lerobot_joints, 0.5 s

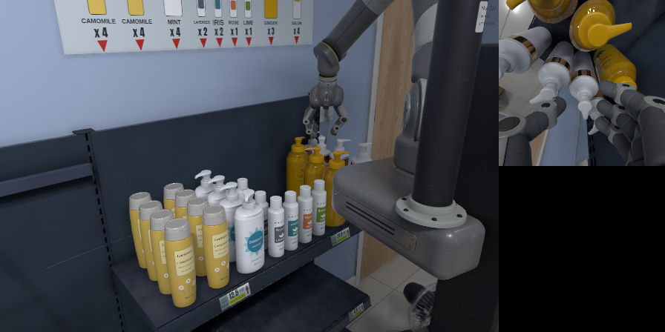R joints 41 34 35 101 -50 47 -50, 656 -180 297, 23 -14 -96, 63 78 4, 44, tips 0 -35 176, 30 32 178, 0 32 178, -30 32 178. Torso joints 891. Base. Camera -368 568 601, 86 -38 -33, -41 -91 -3
{"j1.pos": 41.3, "j2.pos": 33.9, "j3.pos": 34.5, "j4.pos": 101.0, "j5.pos": -49.6, "j6.pos": 46.5, "j7.pos": -50.1, "grip.pos": 29, "thumb_x.pos": 0.0, "thumb_y.pos": -35.2, "thumb_z.pos": 175.5, "index_x.pos": 30.3, "index_y.pos": 32.4, "index_z.pos": 177.8, "middle_x.pos": 0.0, "middle_y.pos": 32.4, "middle_z.pos": 177.7, "ring_x.pos": -30.3, "ring_y.pos": 32.4, "ring_z.pos": 177.7, "t1.pos": 891.5, "forward.pos": 0.0, "left.pos": 0.0, "turn_left.pos": 0.0}

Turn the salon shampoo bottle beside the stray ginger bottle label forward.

{"j1.pos": 48.8, "j2.pos": 39.2, "j3.pos": 41.7, "j4.pos": 96.7, "j5.pos": -48.1, "j6.pos": 48.4, "j7.pos": -76.6, "grip.pos": 29, "thumb_x.pos": 0.0, "thumb_y.pos": -35.2, "thumb_z.pos": 175.5, "index_x.pos": 30.3, "index_y.pos": 33.2, "index_z.pos": 177.9, "middle_x.pos": 0.0, "middle_y.pos": 32.3, "middle_z.pos": 177.1, "ring_x.pos": -30.3, "ring_y.pos": 32.5, "ring_z.pos": 177.1, "t1.pos": 891.5, "forward.pos": 0.0, "left.pos": 0.0, "turn_left.pos": 0.0}
